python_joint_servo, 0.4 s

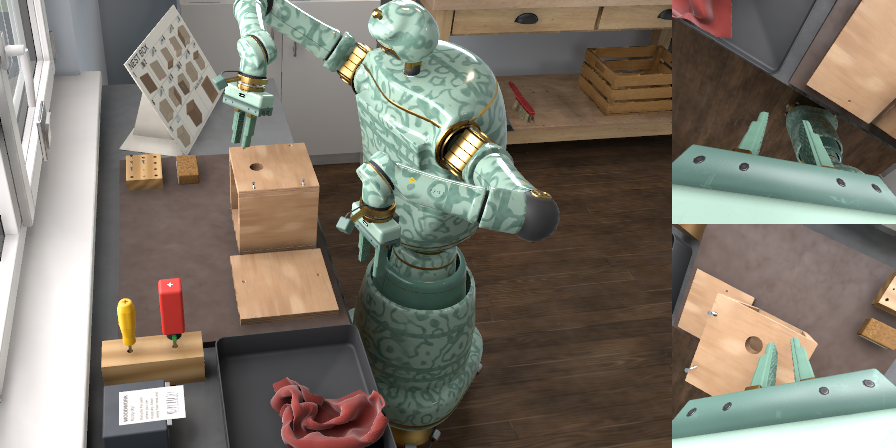R joints 140 35 -105 111 133 -86 76, 503 -103 248, 27 16 -95, 38 -92 -5, 20. L joints 144 73 -116 122 145 -117 86, 419 344 186, 0 0 -100, 0 -100 0, 44. Torso joints 219. Base. Camera 1152 1381 1215, -42 -68 -59, -87 49 6
right.servo_j([2.442, 0.617, -1.838, 1.936, 2.315, -1.508, 1.330])
right.gripper.move(0.020)
left.servo_j([2.507, 1.275, -2.022, 2.121, 2.532, -2.037, 1.495])
left.gripper.move(0.044)
torso.move(0.219)
base.move(0.000, 0.000, 0.000)

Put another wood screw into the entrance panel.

right.servo_j([2.438, 0.787, -1.950, 1.837, 2.266, -1.566, 1.307])
left.servo_j([2.509, 1.274, -2.022, 2.122, 2.534, -2.040, 1.497])
